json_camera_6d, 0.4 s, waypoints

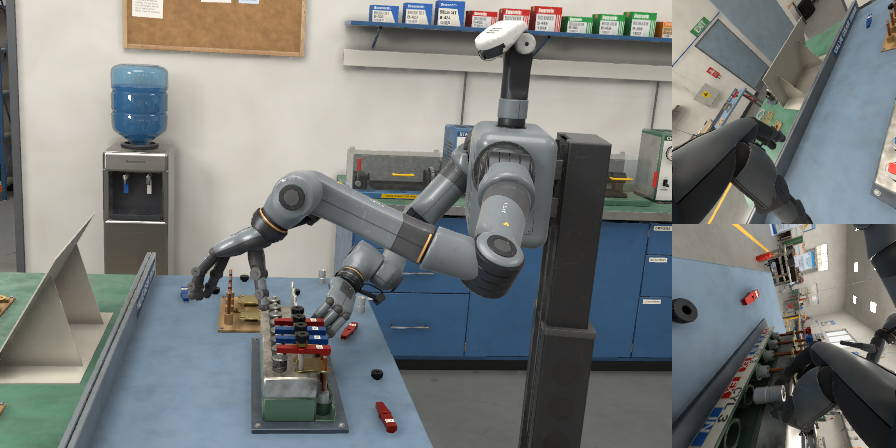R -42 241 1699, -67 74 -5, 12 4 -99, 8, tips 17 29 123, 25 61 125, 6 45 63, -14 42 56. L -178 127 1382, -12 99 8, 92 14 -36, 96, tips 17 13 122, 29 -106 123, 6 -107 125, -18 -107 121. Base. Camera 719, 5 -97 -23
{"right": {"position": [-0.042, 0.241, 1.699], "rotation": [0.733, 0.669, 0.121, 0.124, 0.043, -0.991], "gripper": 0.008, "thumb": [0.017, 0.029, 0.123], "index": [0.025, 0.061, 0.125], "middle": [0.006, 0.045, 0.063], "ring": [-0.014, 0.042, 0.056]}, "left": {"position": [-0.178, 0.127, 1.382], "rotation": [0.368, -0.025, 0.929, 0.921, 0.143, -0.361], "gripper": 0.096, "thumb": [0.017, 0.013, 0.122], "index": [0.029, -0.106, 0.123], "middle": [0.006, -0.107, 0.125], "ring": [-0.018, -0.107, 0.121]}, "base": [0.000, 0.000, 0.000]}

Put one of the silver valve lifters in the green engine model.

{"right": {"position": [-0.043, 0.246, 1.701], "rotation": [0.749, 0.655, 0.100, 0.120, 0.014, -0.993], "gripper": 0.000, "thumb": [0.019, 0.039, 0.120], "index": [0.024, 0.050, 0.122], "middle": [0.006, 0.044, 0.063], "ring": [-0.013, 0.042, 0.056]}, "left": {"position": [-0.177, 0.127, 1.383], "rotation": [0.368, -0.025, 0.929, 0.922, 0.142, -0.361], "gripper": 0.096, "thumb": [0.017, 0.013, 0.122], "index": [0.029, -0.106, 0.123], "middle": [0.006, -0.107, 0.125], "ring": [-0.018, -0.107, 0.121]}, "base": [0.000, 0.000, 0.000]}
